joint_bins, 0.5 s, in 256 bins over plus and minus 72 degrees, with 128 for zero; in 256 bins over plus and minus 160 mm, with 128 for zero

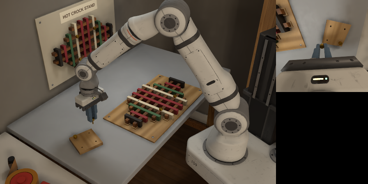R joints 49 28 104 0 48 26, 406 -395 881, 1 -1 -100, 97 26 1, 14. Torso joints 416. Base. Camera 803 534 1671, -46 -69 -56, -83 56 -2

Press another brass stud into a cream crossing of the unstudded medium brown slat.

149 118 142 128 124 104 0 128 128 128 128
